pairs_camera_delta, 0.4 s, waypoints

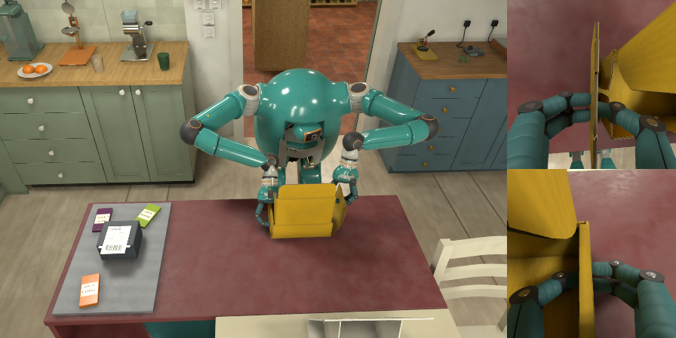R 60 209 1447, 1 100 -9, -100 0 -4, 4, tips 0 -14 129, 12 6 130, -12 7 130. L 308 124 1446, -13 92 36, -99 -9 -11, 0, tips 0 8 129, 12 -7 130, -12 -7 131. Base. Camera 1113, 0 -76 -64

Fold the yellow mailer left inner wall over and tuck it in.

R: position x=+1 y=+3 z=+3 rotation rx=-1.1 ry=+0.1 rz=+0.4 grip=-4 thumb thumb_x=+0 thumb_y=+17 thumb_z=-11 index index_x=+0 index_y=-14 index_z=-9 middle middle_x=+0 middle_y=-14 middle_z=-9 | L: position x=-31 y=-1 z=-4 rotation rx=+0.3 ry=+0.2 rz=-0.3 grip=+1 thumb thumb_x=+0 thumb_y=-15 thumb_z=-11 index index_x=+0 index_y=+13 index_z=-7 middle middle_x=+0 middle_y=+18 middle_z=-11 | base forward=+0 left=+0 turn_left=+0.0
